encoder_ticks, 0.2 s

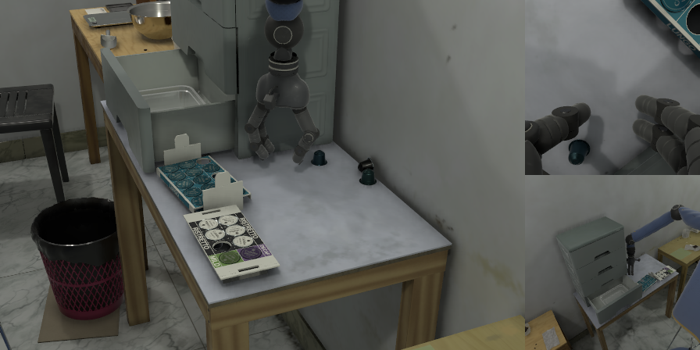R joints 88 25 -116 84 -62 1 20, 825 -124 43, 1 3 -100, -64 77 2, 50, tips 0 -37 177, 15 35 178, -15 35 178. Torso joints 787. Base. Camera 224 -1342 695, 37 81 -46, 91 -42 0
3044,2328,729,3004,1348,2054,2278,50,0,-37,177,15,35,178,-15,35,178,787,0,0,2048

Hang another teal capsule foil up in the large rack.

3035,2281,734,2896,1335,2090,2285,50,0,-36,177,15,35,178,-15,35,178,787,0,0,2048
